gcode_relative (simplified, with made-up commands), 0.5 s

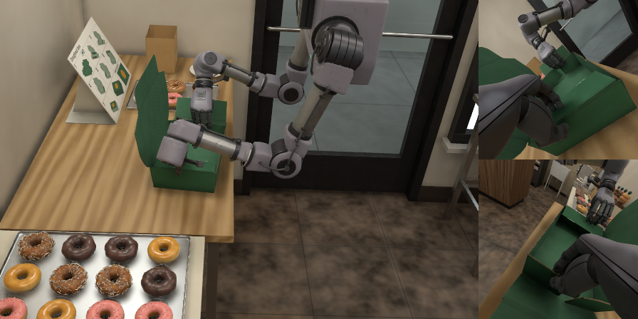R 380 -167 906, -11 1 -99, 13 99 -1, 0, tips 15 40 124, 21 52 124, 5 52 125, -11 50 122, -29 49 110. L 463 127 925, 8 -27 -96, 6 96 -26, 30, tips 16 -29 122, 23 -72 124, 5 -76 124, -13 -75 122, -34 -76 109. Base. Camera 343 1507 1922, -4 -82 -57, -100 1 5

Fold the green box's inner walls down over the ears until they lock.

T1 M100 (thumb) -2.0 -16.2 6.0
T1 M100 (index) 0.0 6.8 2.2
T1 M100 (middle) 0.0 5.6 2.2
T1 M100 (ring) 0.0 5.9 2.4
T1 M100 (little) -0.4 1.5 0.0
T2 G91 G1 X-0.1 Y-2.6 Z-4.2 A1.9 B-2.0 C0.2 S43.3
T2 M100 (thumb) -1.3 15.3 2.5
T2 M100 (index) 1.2 -6.1 1.2
T2 M100 (middle) 0.0 -0.4 1.2
